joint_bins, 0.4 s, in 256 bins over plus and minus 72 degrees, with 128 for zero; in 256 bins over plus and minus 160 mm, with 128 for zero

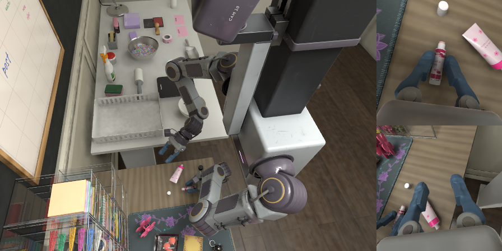R joints 61 41 34 122 -65 45 50, 304 -118 110, 73 38 -57, 45 -89 -3, 34. L joints 43 0 57 93 32 96 155, 215 1 18, 72 0 -69, 0 -100 0, 14. Torso joints 630. Base. Camera 316 394 1049, -12 -57 -81, -99 16 3

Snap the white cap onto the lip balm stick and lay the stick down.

128 128 128 128 128 128 128 120 131 139 136 145 132 128 118 0 128 128 128 128
